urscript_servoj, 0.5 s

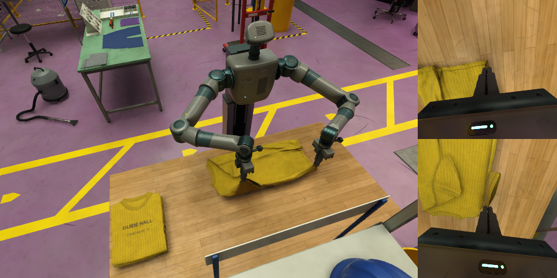R joints 84 47 -80 104 -97 93 -35, 627 -271 197, 9 0 -100, 100 0 9, 3. L joints 66 43 -74 106 -111 92 150, 603 234 75, 8 1 -100, 100 0 8, 3. Torso joints 735. Base. Camera 1190 -584 1248, -64 15 -75, 28 96 -4
servoj([1.4635, 0.8199, -1.3959, 1.8065, -1.6933, 1.6282, -0.6043]) # right
rq_move(250) # right
servoj([1.1528, 0.7482, -1.2911, 1.8430, -1.9421, 1.5995, 2.6131]) # left
rq_move(249) # left
set_torso([0.735])
set_base([0.000, 0.000, 0.0000])

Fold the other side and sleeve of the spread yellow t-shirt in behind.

servoj([1.4635, 0.8200, -1.3958, 1.8075, -1.6937, 1.6281, -0.6036]) # right
rq_move(246) # right
servoj([1.1760, 0.6958, -1.2862, 1.7028, -1.9410, 1.5854, 2.5268]) # left
rq_move(245) # left
set_base([-0.032, 0.000, -0.0009])
